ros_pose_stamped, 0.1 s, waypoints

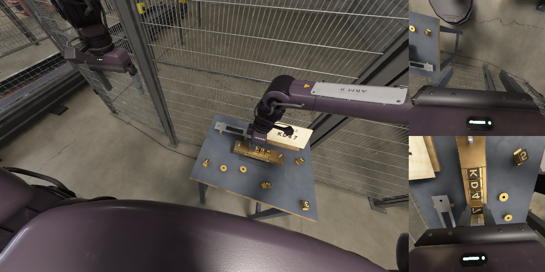R 478 -135 101, -1 -1 -100, -99 13 1, 25. L 461 356 336, 0 0 -100, 0 100 0, 110. Base. Camera 127 15 623, 56 11 -82, 19 -98 0
right_pose: {position: {x: 0.4783, y: -0.1352, z: 0.1005}, orientation: {x: 0.658, y: -0.753, z: -0.001, w: 0.005}}
right_gripper: {position: 0.0252}
left_pose: {position: {x: 0.4613, y: 0.3555, z: 0.3365}, orientation: {x: 0.000, y: -1.000, z: 0.001, w: 0.001}}
left_gripper: {position: 0.1100}
base: {forward: 0.0000, left: 0.0000, turn_left: 0.000}

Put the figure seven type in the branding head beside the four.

right_pose: {position: {x: 0.4778, y: -0.1357, z: 0.0938}, orientation: {x: 0.659, y: -0.752, z: -0.001, w: 0.005}}
right_gripper: {position: 0.0002}
left_pose: {position: {x: 0.4616, y: 0.3558, z: 0.3363}, orientation: {x: 0.000, y: -1.000, z: 0.000, w: 0.000}}
base: {forward: 0.0001, left: 0.0001, turn_left: 0.001}
